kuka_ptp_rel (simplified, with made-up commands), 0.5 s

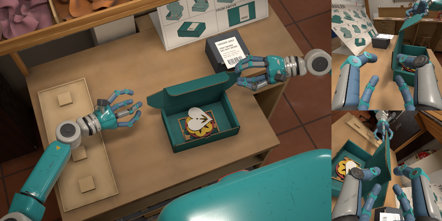R joints 36 70 -38 120 122 -28 39, 442 -151 214, 31 91 -27, 95 -30 5, 37, tips 0 -25 123, 25 0 123, 0 26 123, -24 0 123. L joints 39 62 -48 100 -30 34 -131, 491 164 152, 26 -95 -18, -65 -31 69, 50, tips 0 31 123, 32 0 123, 0 -32 124, -32 0 123. Torso joints 467. Base. Camera -56 225 1168, 43 -13 -89, -33 -94 -2

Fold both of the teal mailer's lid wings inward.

R: PTP_REL {A1 -4.56, A2 1.23, A3 3.57, A4 -8.77, A5 14.98, A6 -10.20, A7 7.51}
R: GRIP(36.0)
R: SET_middle({middle_x 0.0, middle_y -1.2, middle_z 0.4})
L: PTP_REL {A1 0.00, A2 -0.03, A3 0.02, A4 -0.10, A5 0.02, A6 0.07, A7 -0.03}
